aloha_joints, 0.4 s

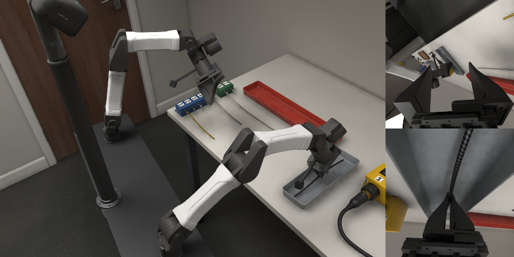R joints 2 60 47 44 84 -11, 642 -273 20, 48 11 -87, -24 97 0, 4. L joints 14 18 81 58 47 1, 407 89 213, 10 -73 -67, 43 64 -64, 75. Camera -73 -933 1036, 28 71 -64, 89 -44 -10
[0.253, 0.310, 1.418, 1.012, 0.816, 0.015, 1.00, 0.030, 1.055, 0.818, 0.761, 1.471, -0.186, 0.06]

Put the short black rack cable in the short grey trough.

[0.253, 0.310, 1.418, 1.012, 0.816, 0.015, 1.00, 0.030, 1.073, 0.784, 0.776, 1.471, -0.187, 0.23]
